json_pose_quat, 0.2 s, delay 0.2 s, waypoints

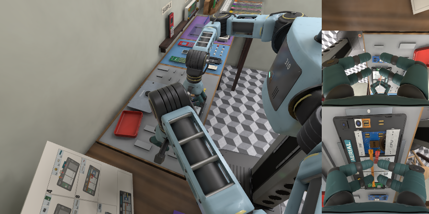R 376 -44 25, 1 8 -100, -99 14 0, 6, tips 19 -11 109, 19 11 109, -19 11 109, -19 -11 109. L 380 247 131, -2 -14 -99, 99 -12 0, 16, tips 19 16 109, 19 -16 109, -19 -16 109, -19 15 109. Base. Camera 318 499 586, 24 -64 -73, -95 -30 -5
{"right": {"position": [0.376, -0.044, 0.025], "rotation": [0.028, -0.653, 0.756, 0.026], "gripper": 0.006, "thumb": [0.019, -0.011, 0.109], "index": [0.019, 0.011, 0.109], "middle": [-0.019, 0.011, 0.109], "ring": [-0.019, -0.011, 0.109]}, "left": {"position": [0.380, 0.247, 0.131], "rotation": [0.045, 0.748, 0.660, -0.052], "gripper": 0.016, "thumb": [0.019, 0.016, 0.109], "index": [0.019, -0.016, 0.109], "middle": [-0.019, -0.016, 0.109], "ring": [-0.019, 0.015, 0.109]}, "base": [0.000, 0.000, 0.000]}

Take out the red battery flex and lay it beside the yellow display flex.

{"right": {"position": [0.376, -0.039, 0.021], "rotation": [0.034, -0.611, 0.790, 0.027], "index": [0.019, 0.011, 0.108]}, "left": {"position": [0.379, 0.247, 0.131], "thumb": [0.019, 0.016, 0.110], "ring": [-0.019, 0.016, 0.109]}, "base": [0.001, 0.000, 0.001]}
